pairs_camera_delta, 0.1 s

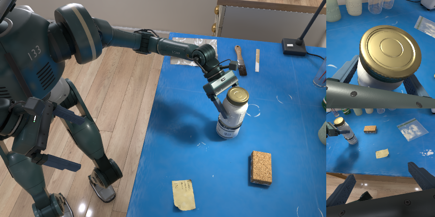R -191 74 645, 70 39 59, 10 77 -63, 110. L 243 -1 998, 51 86 8, -76 50 -42, 83. Camera 1668, 0 -63 -77

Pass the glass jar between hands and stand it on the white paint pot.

R: position x=+0 y=+0 z=+0 | L: position x=-1 y=-2 z=-1 rotation rx=+0.0 ry=-0.1 rz=+0.0 grip=+27
